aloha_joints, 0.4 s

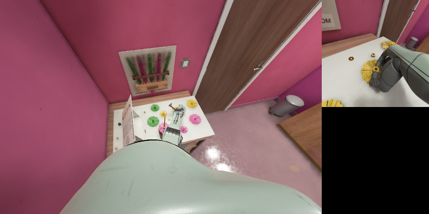R joints 32 30 33 -12 -21 51, 675 -340 18, 35 16 -92, 42 -91 0, 7, tips 22 38 127, 24 75 129, 8 52 85, -14 49 76. Torso joints 828. Base. Head -14 55. Camera 100 -18 998, 56 -14 -82, -24 -97 0
[0.550, 0.525, 0.574, -0.209, -0.366, 0.884, 0.06, 0.022, 0.038, 0.127, 0.024, 0.075, 0.129, 0.008, 0.052, 0.085, -0.014, 0.049, 0.076, 0.828, 0.000, 0.000, 0.000, -0.245, 0.961]

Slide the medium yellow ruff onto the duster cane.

[0.549, 0.494, 0.662, -0.186, -0.421, 0.860, 0.05, 0.023, 0.038, 0.128, 0.024, 0.073, 0.129, 0.008, 0.053, 0.080, -0.014, 0.050, 0.071, 0.828, 0.000, 0.000, 0.001, -0.246, 0.961]
